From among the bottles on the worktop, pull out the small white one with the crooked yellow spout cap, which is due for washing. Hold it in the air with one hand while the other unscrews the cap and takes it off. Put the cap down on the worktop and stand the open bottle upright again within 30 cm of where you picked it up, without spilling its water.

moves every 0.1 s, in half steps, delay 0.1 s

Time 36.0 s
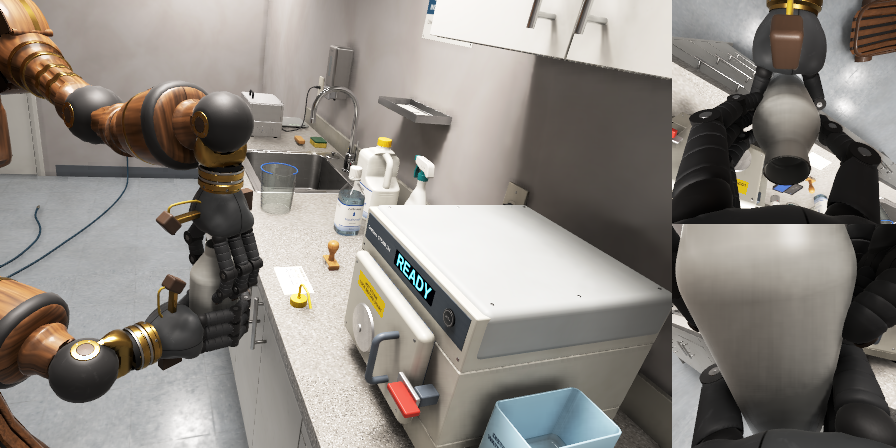C524 R477610409564501577577500436019t500477642i523513643m500514644r477513643e360586387 L471594400500600500423500564064t500543644i523469646m500462646r477469646e406553453

L499498504
L497498503
R501498501
R500498500 L496498502
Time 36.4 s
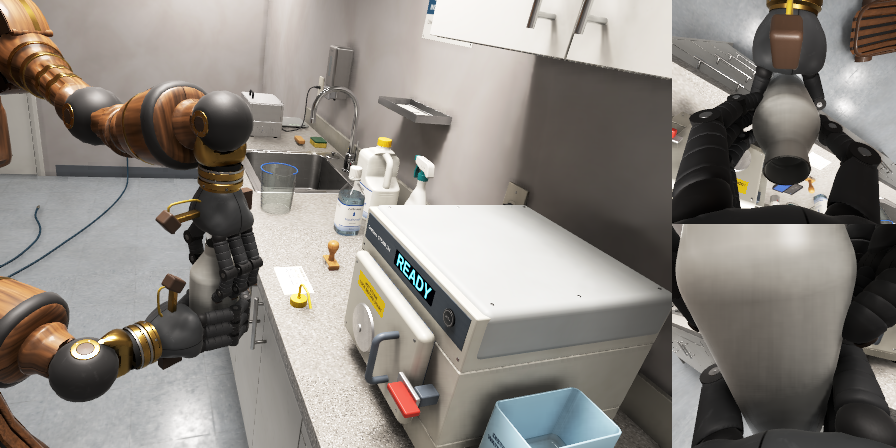C524 R477610409564501577577500436019t500477642i523513643m500514644r477513643e360586387 L471594401500600500423500564064t500543644i523469647m500462646r477469646e406554453

L496498502
hold
Rt500517494i500494499m500494498r500493498
R497496500t500506499i500498500m500498500r500498500
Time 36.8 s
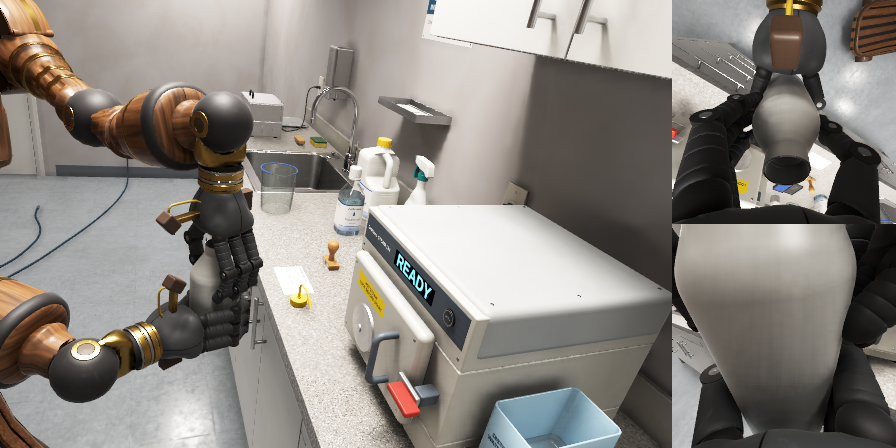C524 R477610409564502577577500436018t500477642i523513643m500513643r477513643e360586387 L471594401500600500423500564064t500543644i523469647m500462647r477469646e405554453

R499496501t500499500i500501500m500501500r500501500
R503498503t500499500i500502500m500502500r500502500
Rt500499500i500503500m500503500r500503500
Rt500499500i500504500m500504500r500504500
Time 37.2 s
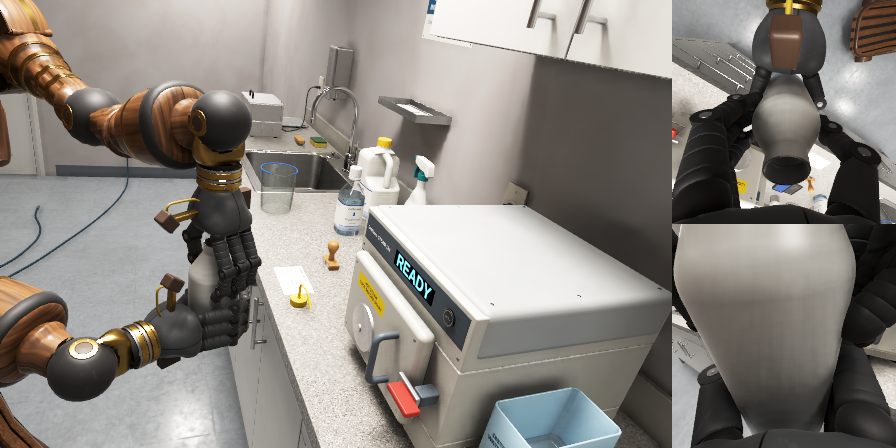C524 R477610409564502577577500436024t500473643i523515644m500515644r477515644e360586387 L471594401500600500423500564064t500543644i523468647m500462647r477469646e406554454

Rt500488501i500519502m500520502r500520502
Rt500475501i500527503m500527503r500531502
Rt500464500i500536502m500534502r500533502
R497500497t500459496i500529500m500528500r500527500 L496496499
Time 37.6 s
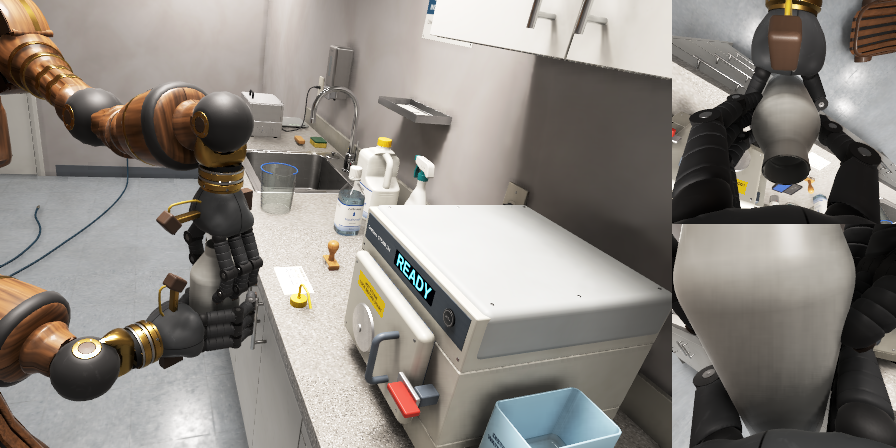C524 R478609409564502577577500436050t500463644i523531646m500531646r477532646e361586387 L471594401500600500423500563064t500543644i523468647m500461647r477469647e406554454

Rt500480500m500519500r500517500
Rt500497501
Ri500503500
Rt500506501 L497494503
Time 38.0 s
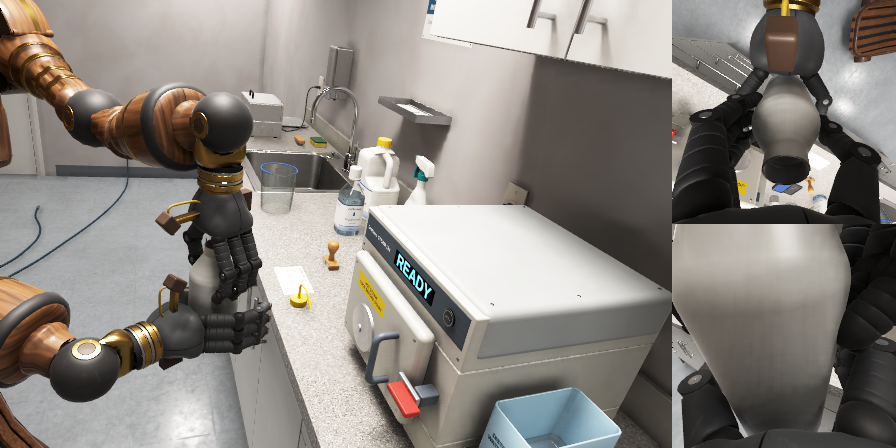C524 R478610409564502577577500436109t500432644i523559646m500559647r477558647e361586387 L471594401500600500423500563065t500543644i523468647m500461647r477469647e405555454

R497498503
R499500499 L500496497
hold
L499498499
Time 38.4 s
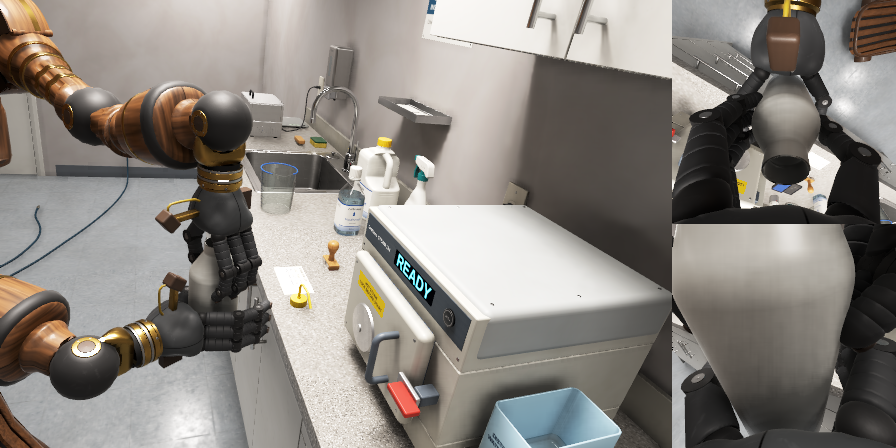C524 R477610409564502577577500436104t500439645i523560646m500560647r477559647e360586387 L471594401500600500423500564065t500543644i523468647m500461647r477469647e406554454

hold
hold
hold
R499498504 L499496504
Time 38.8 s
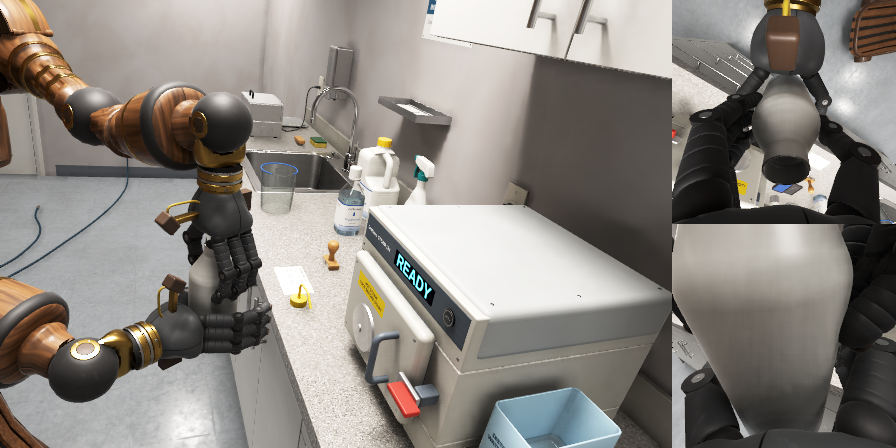C524 R477610408564502577577500436104t500439645i523560646m500560647r477559647e360586387 L471594401500600500423500564065t500543644i523468647m500461647r477469647e406554453

L500496503
hold
hold
L494494500
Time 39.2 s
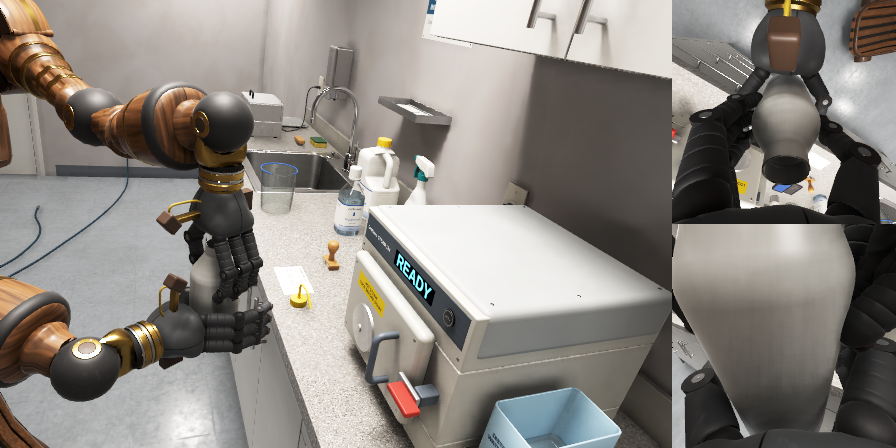C524 R478610409564502577577500436104t500439645i523560646m500560647r477559647e360586387 L471594401500600500423500564065t500543644i523468647m500461647r477469647e406554453

R497496500 L496492502
R500498500 L505496510
R501500501 L515500519
L525500531
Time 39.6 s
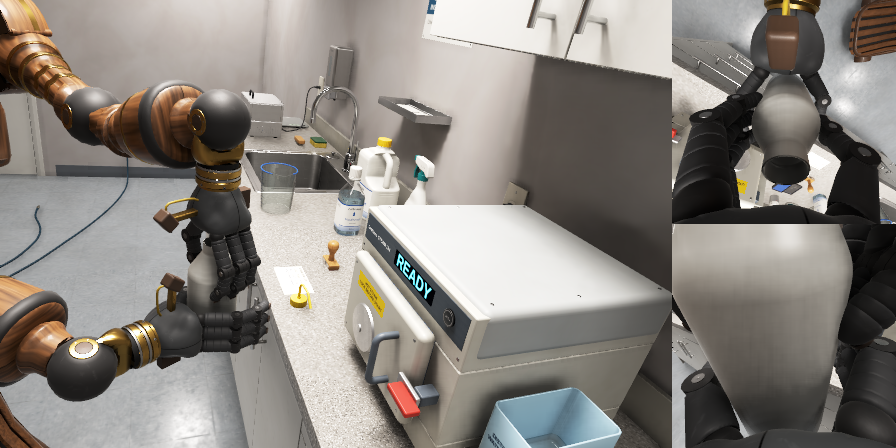C524 R477609408564502577577500436104t500439645i523560646m500560647r477559647e360585387 L471593401500600500423500564065t500543644i523468647m500461647r477469647e406554454

L535496545
L548494563
L557496577
L561498591500494500500
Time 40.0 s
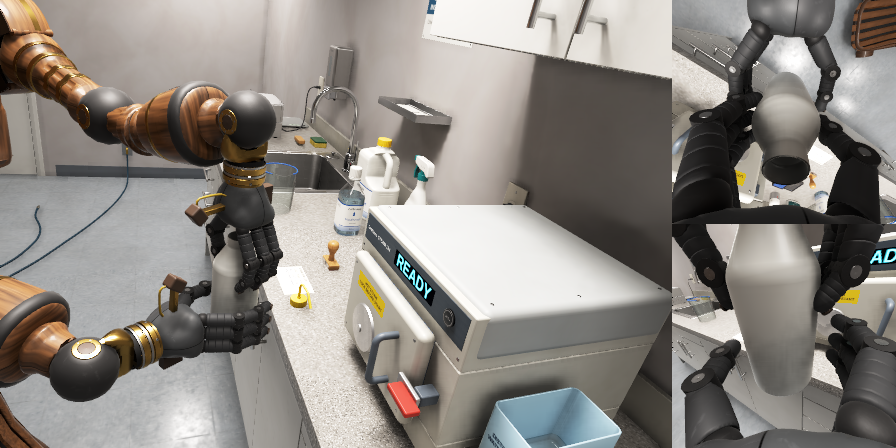C524 R477610409564502577577500436104t500439645i523560646m500560647r477559647e361586387 L479594411500600500423500564065t500543644i523468647m500461647r477469647e410553459

L557498604500486500500
R499498501 L549496610500478500500
L539500614500472500500
R498498496 L533506615500470500500
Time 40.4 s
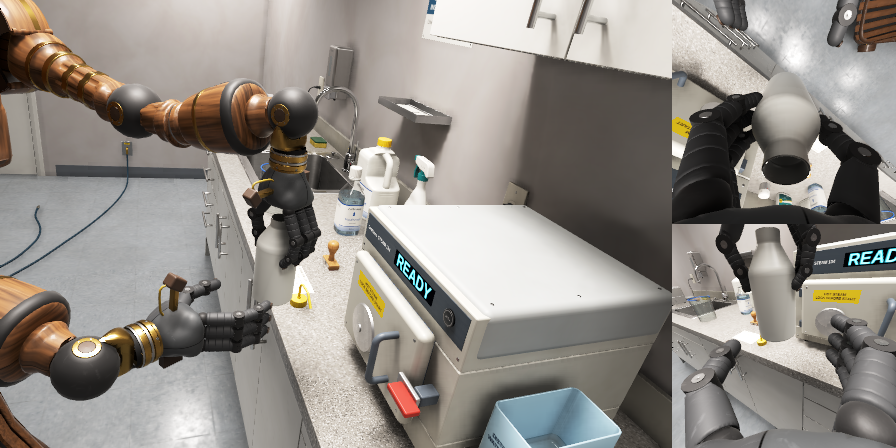C524 R477610409564502577577500436104t500439645i523560646m500560647r477559647e360586387 L492594433500600500417500555065t500543644i523468647m500461647r477469647e417554471

L530512615500470500500
L526516616500470500500
L525522618500470500500
L522524618501470499500
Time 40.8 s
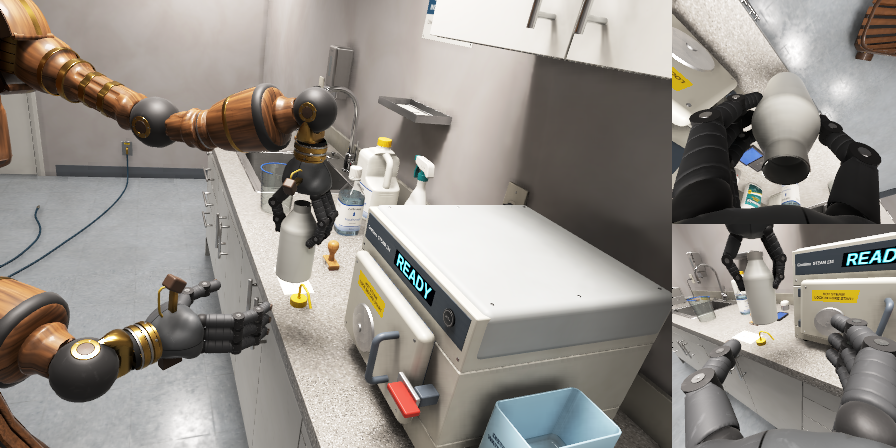C524 R477610408564502577577500436104t500439645i523560646m500560647r477559647e360586387 L499597458500600500406500535065t500543644i523468647m500461647r477469647e421562486

L517528621501470499500
R499498501 L508530619500470500500
L501532617500470500500
L489536615500470500500
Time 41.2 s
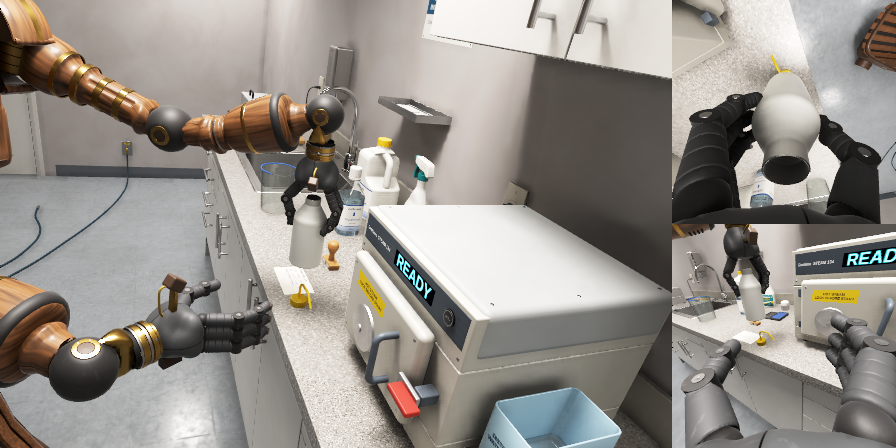C524 R477610409564502577577500436104t500439645i523560646m500560647r477559647e360586387 L504604485500600500401500512065t500543644i523468647m500461647r477469647e422568502

L479542611500470500500
L469544607500472500500
L462542606500472500500
L461530611500470503500
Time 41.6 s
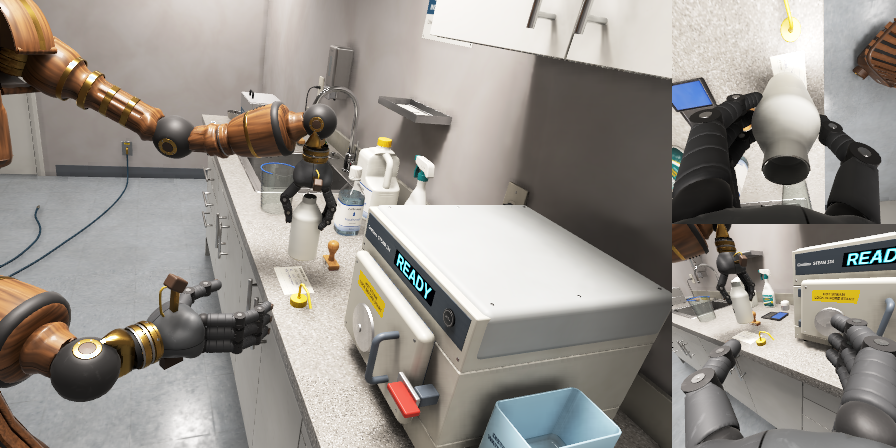C524 R478610409564502577577500436104t500439645i523560646m500560647r477559647e360586387 L500614509500600500401500490065t500543644i523468647m500461647r477469647e418578520

R497496500 L471520612502468504500
R500498500 L493514605501466501500
R503502500 L513514593500464500500
L523524567501468499500
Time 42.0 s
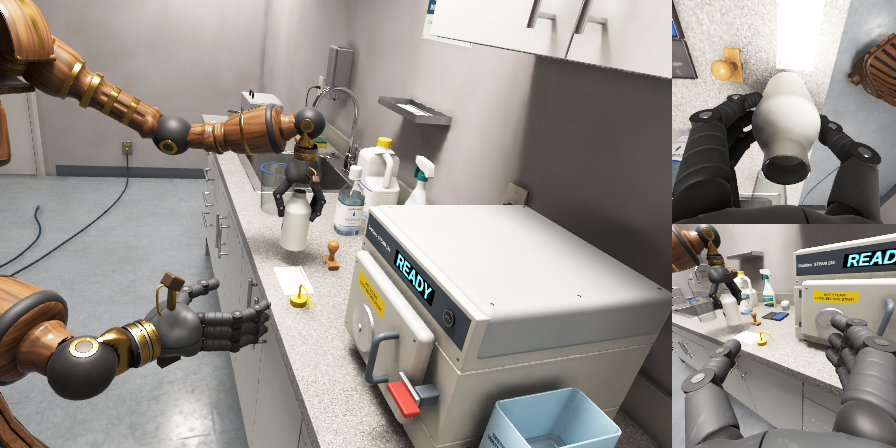C524 R477609409564502577577500436104t500439645i523560646m500560647r477559647e360585387 L495620533499600500406499466065t500543644i523468647m500461647r477469647e412581538

L523536543501476499500
L514540521500484497500
L506534505
L500524500
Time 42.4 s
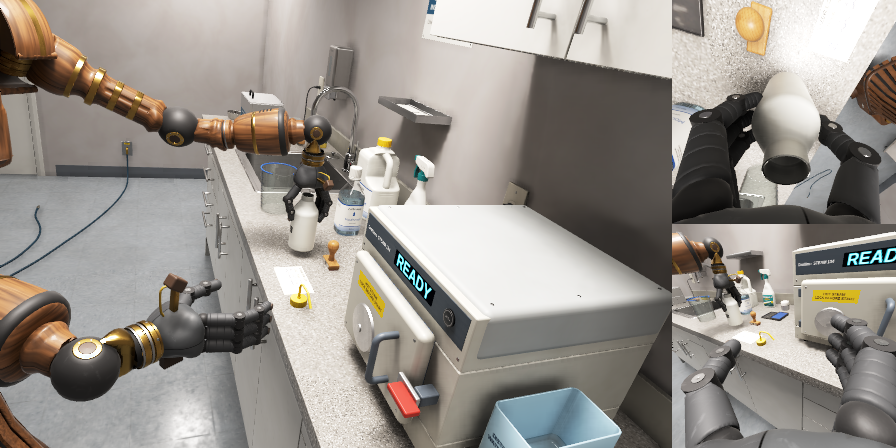C524 R478610409564502577577500436104t500439645i523560646m500560647r477559647e361585387 L500627544500600500414500448065t500543644i523468647m500461647r477469647e414577539

L498512496
L498506496
hold
hold
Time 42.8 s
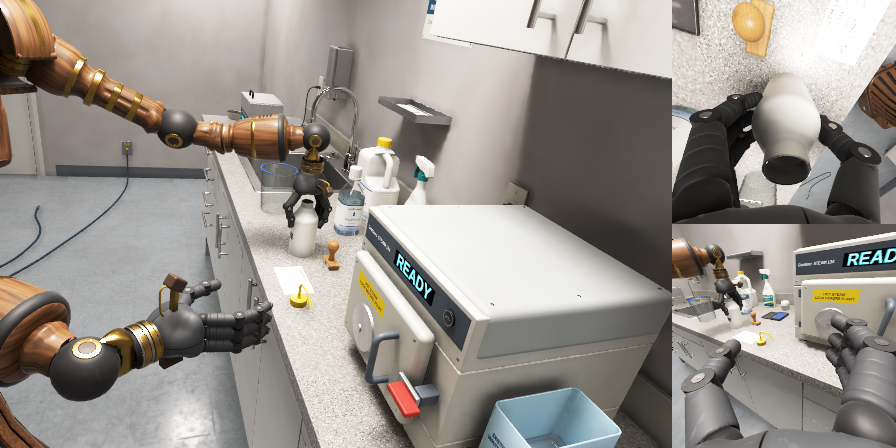C524 R478610409564502577577500436104t500439645i523560646m500560647r477559647e361586387 L500631544501600500415500448065t500543644i523468647m500461647r477469647e414577538

R500500500 L499502501
R500500497 L500502497
hold
hold
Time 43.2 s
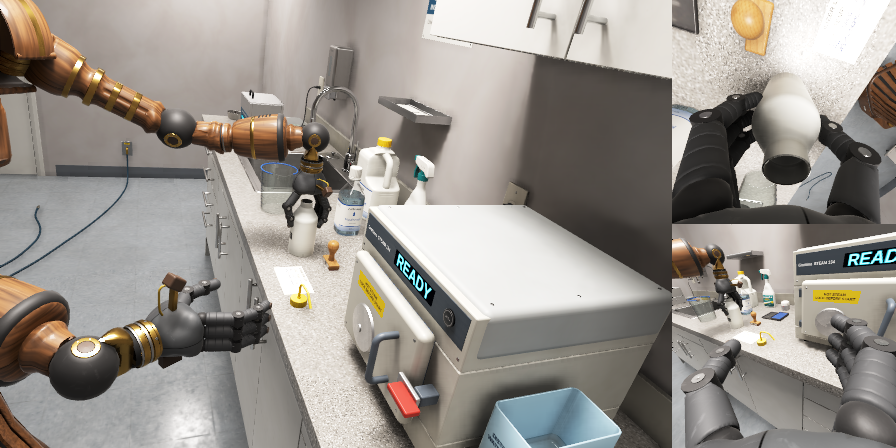C524 R477609409564502577577500436104t500439645i523560646m500560647r477559647e360586387 L500631544501600500414500448065t500543644i523468647m500461647r477469647e414578538

hold
hold
R503500503
R505502507 L499502504
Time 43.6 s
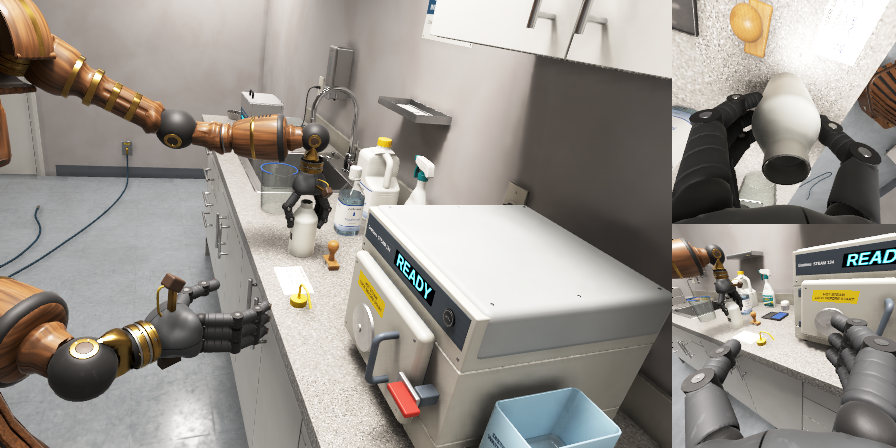C524 R477609408564502577577500436104t500439645i523560646m500560647r477559647e360586387 L500631544501600500414501448065t500543644i523468647m500461647r477469647e414578538

R505500507
hold
hold
hold
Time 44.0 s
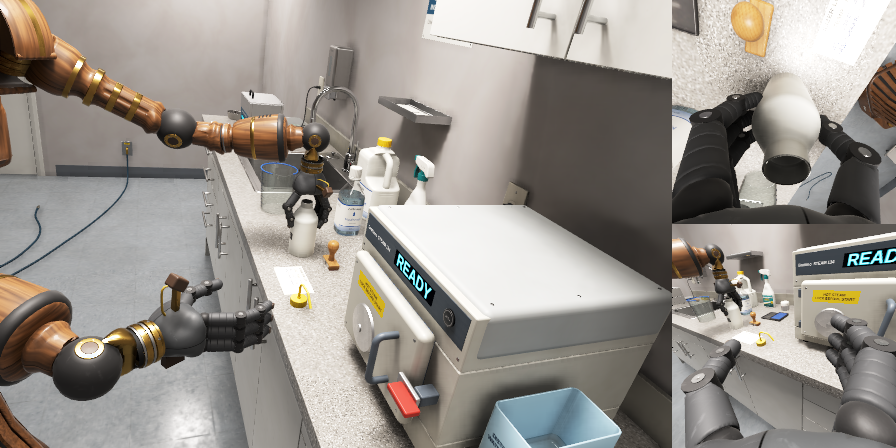C524 R478610409564502577577500436104t500439645i523560646m500560647r477559647e361584387 L500631544501600500414500448065t500543644i523468647m500461647r477469647e414578538

L499502501t500471495i500516497m500518497r500517496
R501500501 L500502503t500488499i500507499m500508499r500507499
Lt500501500i500499500m500499500r500499500
Lt500501500i500498500m500498500r500498500
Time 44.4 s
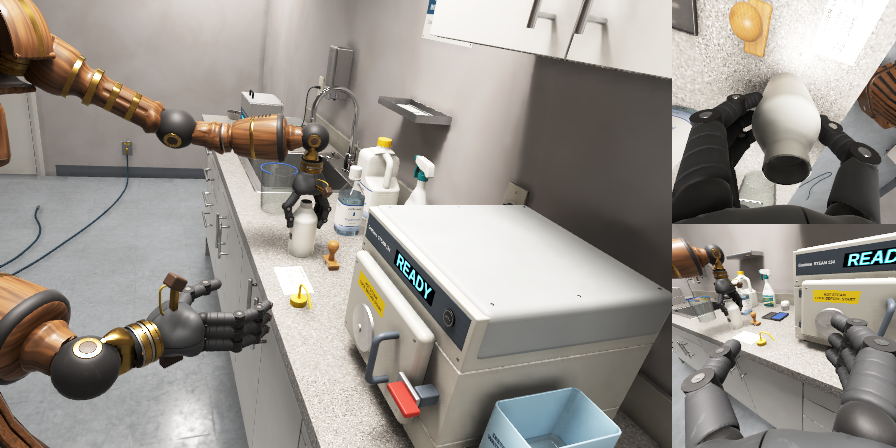C524 R478610409564502577577500436104t500439645i523560646m500560647r477559647e361584386 L500631544501600500414500448065t500544645i523468647m500461647r477469647e414578538

Lt500502500i500497500m500497500r500497500
Lt500502500i500496500m500496500r500496500
R499500501 Lt500509500i500483500m500490500r500482500
Lt500520500i500475499m500483500r500476500
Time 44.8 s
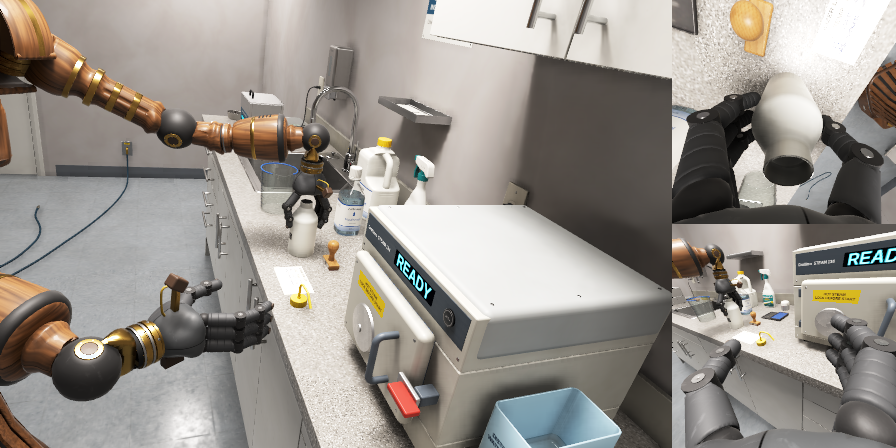C524 R478610409564502577577500436104t500439645i523560646m500560647r477559647e362584386 L500631544500600500415500448072t500548644i523465647m500458647r477466647e414578538

R499498499 L500498497t500516500i500480499m500486500
R499498499 Lt500507500i500490499
Lt500498500
R497498500 L499498501
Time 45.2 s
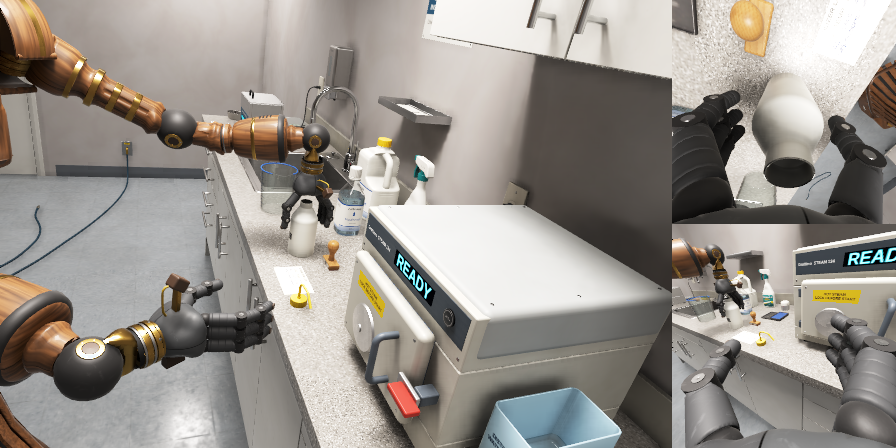C524 R478610410564502577577500436104t500439645i523560646m500560647r477559647e362584387 L500631544500600500415500448103t500563645i523443646m500443647r477443647e414578538

L501500499
hold
R500500497
hold
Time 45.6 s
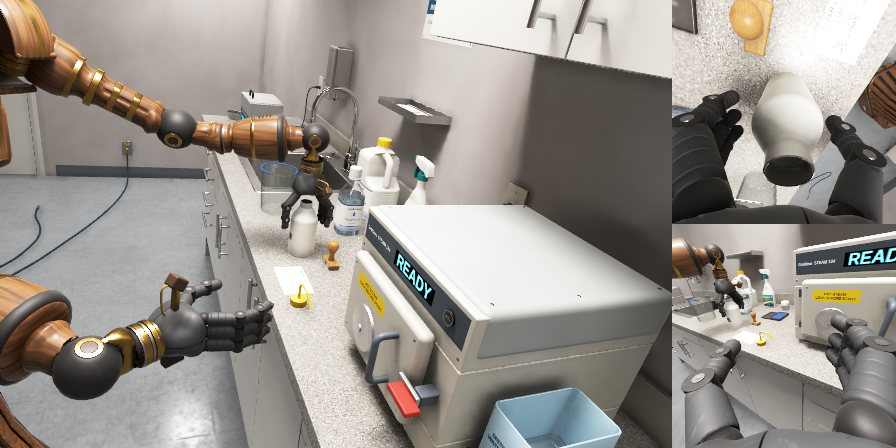C524 R478610409564502577577500436104t500439645i523560646m500560647r477559647e361585387 L500632544500600500414500448100t500560645i523442646m500442647r477442647e414578538

L497496500
hold
R500498503 L499498504
L500490503
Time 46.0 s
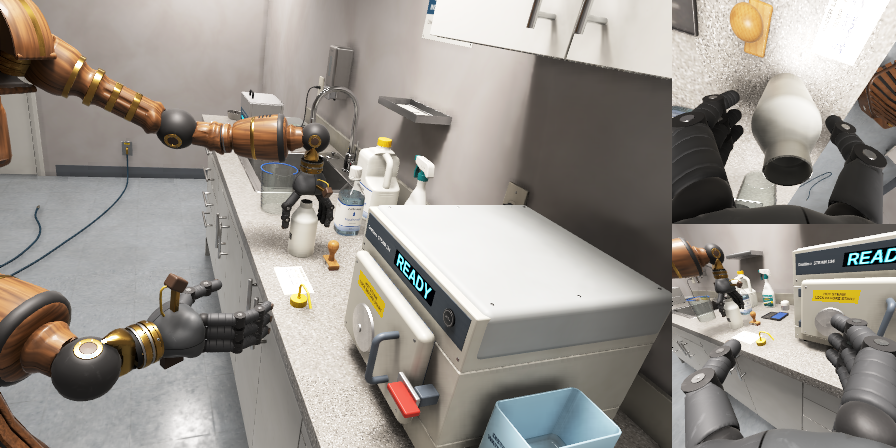C524 R478610409564502577577500436104t500439645i523560646m500560647r477559647e361585387 L500631544500600500414500448100t500560645i523442646m500442647r477442647e414578538

L500478500
L499454499
L497428500
L497406497
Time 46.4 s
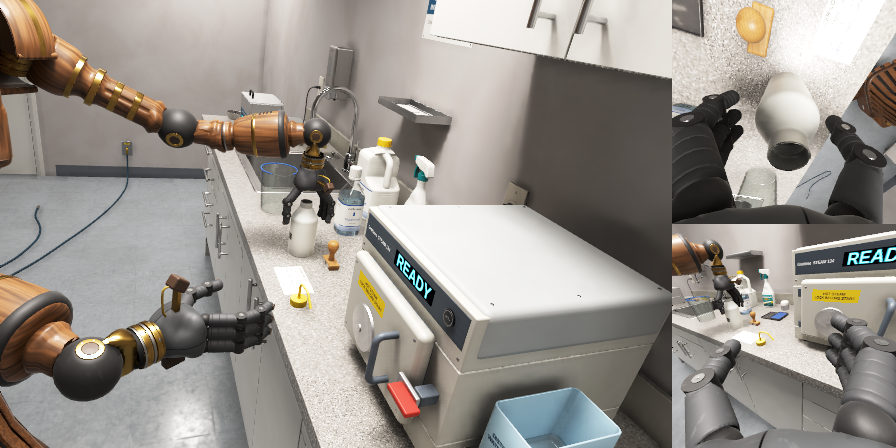C524 R478610409564502577577500436104t500439645i523560646m500560647r477559647e361585387 L500626544500600500414500448100t500560645i523442646m500442647r477442647e414577539

R499498499 L502396489
R503500500 L513406465
L523420440
L525432431
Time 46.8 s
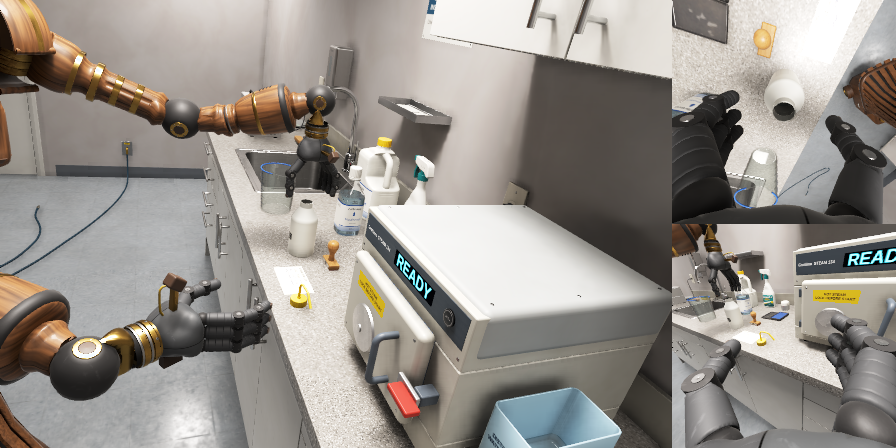C524 R478610409564502577577500436104t500439645i523560646m500560647r477559647e362584386 L501605540501600500414501448100t500560645i523442646m500442647r477442647e418570537

L521442435
L514458453
L507474471
R497498503 L504488487
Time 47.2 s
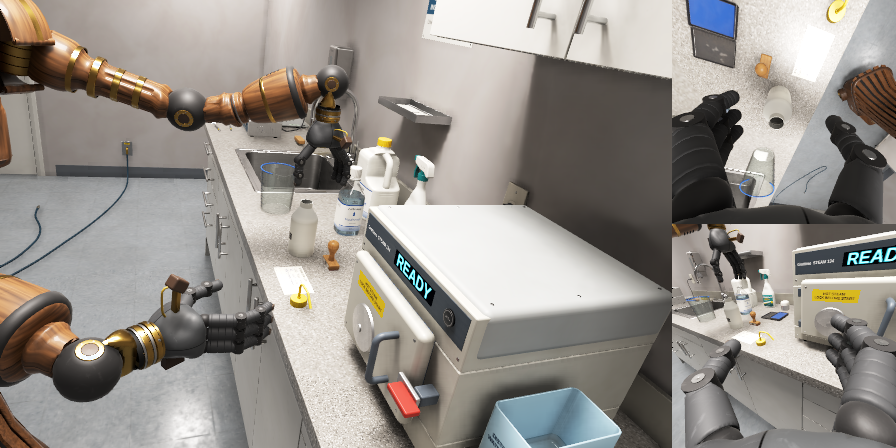C524 R478610409564502577577500436104t500439645i523560646m500560647r477559647e362584386 L506593527500600500414500448100t500560645i523442646m500442647r477442647e424562526

R499498501 L501494496
hold
R498498496 L500500497
hold
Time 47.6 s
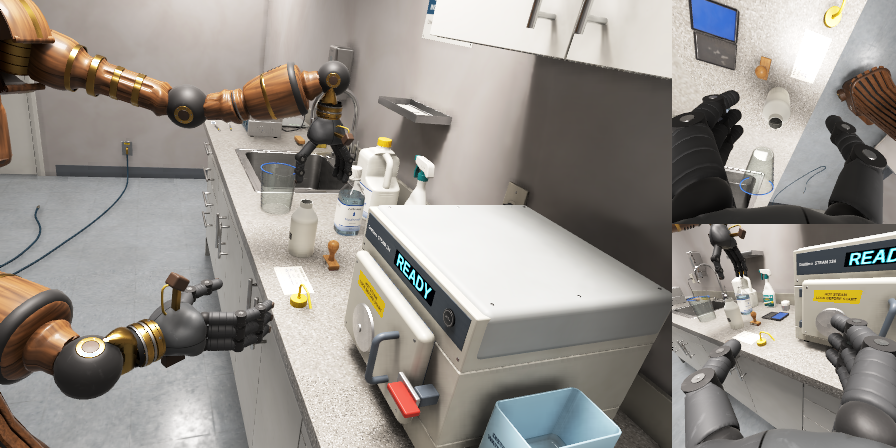C524 R478610410564502577577500436104t500439645i523560646m500560647r477559647e362584387 L506591526500600500415500448100t500560645i523442646m500442647r477442647e424560524

L500500497
hold
hold
hold
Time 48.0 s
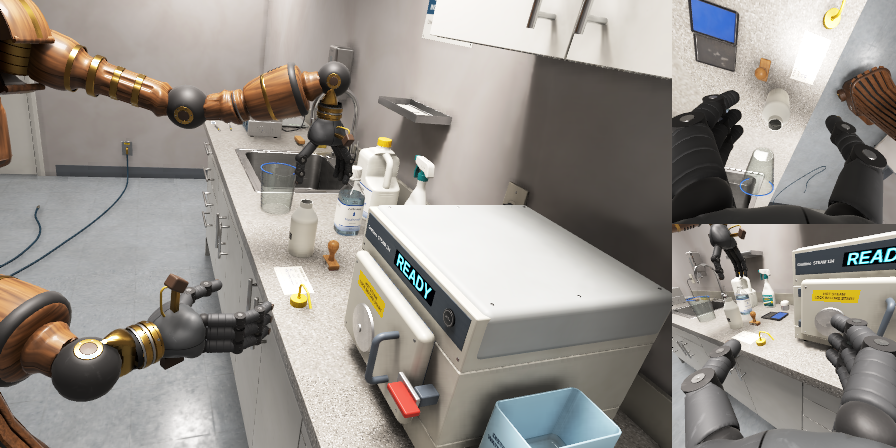C524 R478610409564502577577500436104t500439645i523560646m500560647r477559647e361585387 L506591525500600500414500448100t500560645i523442646m500442647r477442647e425560524

L499500504
hold
L497498503
L497496503
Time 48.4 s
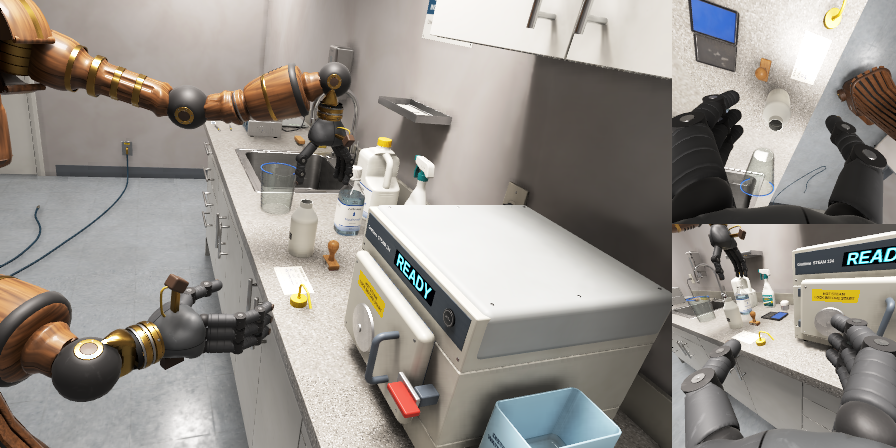C524 R478610409564502577577500436104t500439645i523560646m500560647r477559647e361585387 L507592525500600500414500448100t500560645i523442646m500442647r477442647e425560524

L499498504
hold
hold
hold
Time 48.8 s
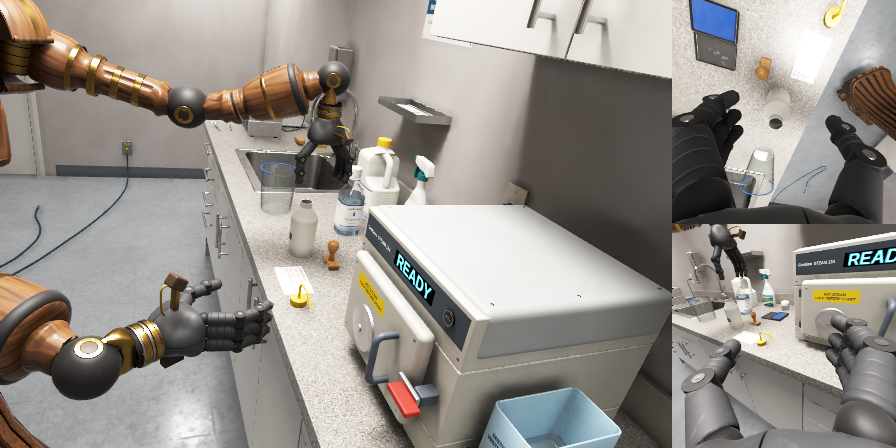C524 R478610409564502577577500436104t500439645i523560646m500560647r477559647e362584387 L506591526500600500414500448100t500560645i523442646m500442647r477442647e424560524

hold
hold
R497500497
hold
